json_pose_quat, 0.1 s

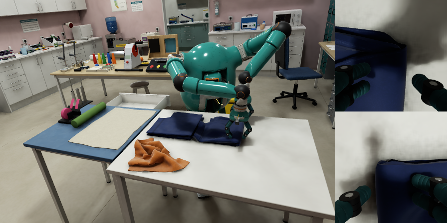R 559 -31 852, -5 -4 -100, -48 -87 6, 47, tips 0 -32 145, 12 32 146, -12 32 146. L 379 71 854, -3 -6 -100, 48 87 -7, 48, tips 0 33 145, 12 -32 147, -12 -32 147. Base. Camera 1504 -470 1476, -90 10 -41, 15 98 -10
{"right": {"position": [0.559, -0.031, 0.852], "rotation": [0.026, 0.968, -0.250, -0.018], "gripper": 0.047, "thumb": [0.000, -0.032, 0.145], "index": [0.012, 0.032, 0.146], "middle": [-0.012, 0.032, 0.146]}, "left": {"position": [0.379, 0.071, 0.854], "rotation": [0.006, -0.251, -0.968, 0.032], "gripper": 0.048, "thumb": [0.000, 0.033, 0.145], "index": [0.012, -0.032, 0.147], "middle": [-0.012, -0.032, 0.147]}, "base": [0.000, 0.000, 0.000]}

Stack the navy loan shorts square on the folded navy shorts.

{"right": {"position": [0.559, -0.032, 0.852], "rotation": [0.026, 0.968, -0.250, -0.017], "gripper": 0.050, "thumb": [0.000, -0.034, 0.145], "index": [0.012, 0.033, 0.146], "middle": [-0.012, 0.033, 0.147]}, "left": {"position": [0.379, 0.071, 0.855], "gripper": 0.050, "thumb": [0.000, 0.034, 0.146], "index": [0.012, -0.033, 0.147], "middle": [-0.012, -0.034, 0.147]}}
